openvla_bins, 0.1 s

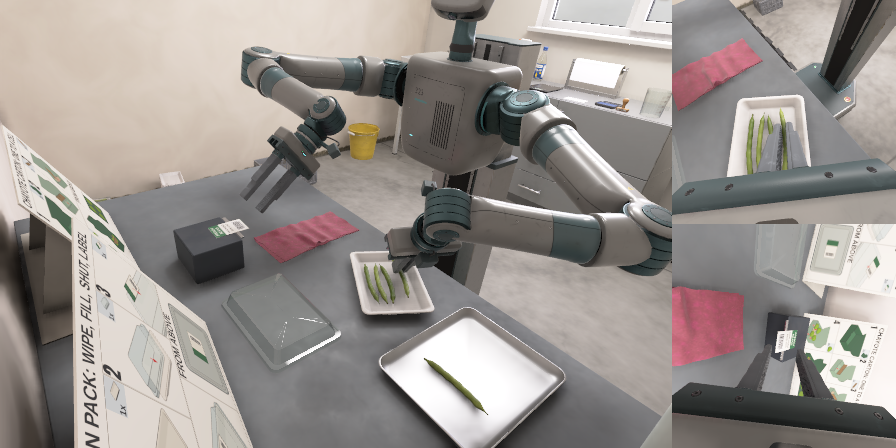R -185 -53 941, -64 76 -8, -48 -48 -73, 45. L 139 91 897, -15 41 90, 98 -6 19, 9. Base. Camera 567, 4 -86 -51

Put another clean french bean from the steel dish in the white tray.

128 128 128 128 128 128 91 127 129 129 128 128 128 16 128 128 128
